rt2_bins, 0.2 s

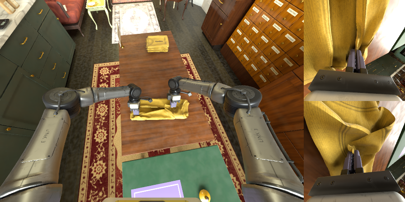R 513 -151 29, -50 -1 -87, -86 -15 49, 4. L 459 109 22, -50 -1 -87, -87 2 50, 3. Base. Head 0 64. Camera 222 0 694, 44 0 -90, 0 -100 0

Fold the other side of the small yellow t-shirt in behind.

0 130 128 128 129 129 128 246 128 128 129 128 128 128 254 128 128 128 128 128
